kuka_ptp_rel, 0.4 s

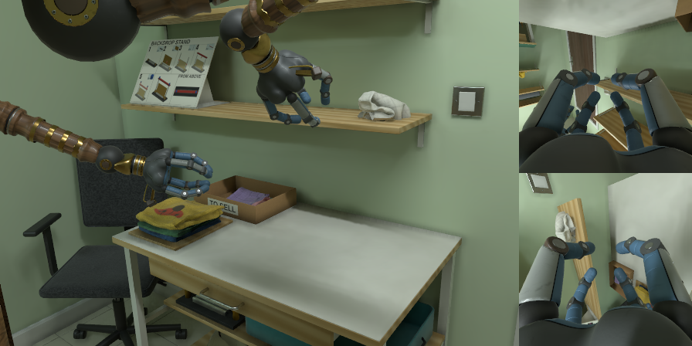R joints 45 108 -103 133 44 -79 -26, 704 -162 464, 76 -11 -65, -35 76 -54, 60, tips 0 -40 179, 39 0 179, 0 40 179, -40 0 179. L joints 73 74 -127 109 50 12 -36, 678 187 240, 62 -74 -26, 43 59 -68, 37, tips 0 28 179, 28 0 179, 0 -28 179, -28 0 179. Torso joints 452. Base. Camera -222 -721 617, 76 59 -28, 61 -80 -4

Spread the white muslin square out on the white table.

R: PTP_REL {A1 0.19, A2 1.17, A3 2.04, A4 -6.72, A5 4.18, A6 5.05, A7 -6.57}
R: GRIP(62.2)
R: SET_thumb({thumb_x 0.0, thumb_y -1.1, thumb_z 0.0})
R: SET_index({index_x 1.2, index_y 0.0, index_z 0.0})
R: SET_middle({middle_x 0.0, middle_y 1.1, middle_z 0.1})
R: SET_ring({ring_x -1.2, ring_y 0.0, ring_z -0.5})
L: GRIP(36.5)
